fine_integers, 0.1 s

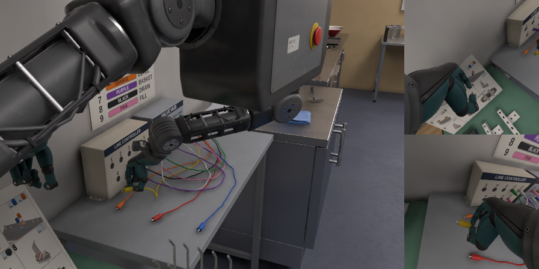R 382 -46 93, 1 30 -95, 92 -39 -11, 0, tips 16 38 105, 20 53 107, 7 45 63, -10 43 56. L 334 258 266, -21 0 -98, -98 1 21, 8, tips 17 -30 107, 18 -64 108, 6 -44 74, -10 -40 66. Base. Camera -306 647 672, 50 -77 -39, -84 -55 0
38243,-4602,9340,-24116,-15719,-2592,0,1617,3786,10549,1983,5332,10739,655,4527,6273,-1028,4289,5582,33410,25829,26616,20999,-21126,-2208,846,1746,-3021,10678,1761,-6385,10780,621,-4350,7397,-997,-4032,6622,0,0,0

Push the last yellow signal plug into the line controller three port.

39636,-8536,9930,-25978,-12770,-2385,0,1889,4915,9957,2110,4253,10057,656,4536,6275,-1024,4206,5633,33405,25802,26622,21002,-21126,-2216,883,1748,-2942,10692,1748,-6377,10765,612,-4382,7372,-996,-4002,6626,-1,0,0
